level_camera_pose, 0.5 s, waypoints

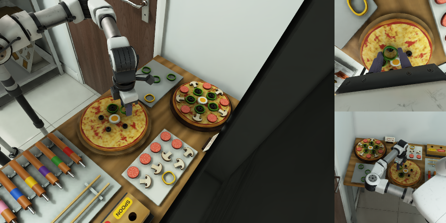R -85 606 475, -1 100 1, 47 1 -88, 41. Base. Camera 674, 9 79 61, 99 -11 0
R479652369499600501547501412041 B500500500

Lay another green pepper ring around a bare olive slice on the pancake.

R479653368499600500547500412040
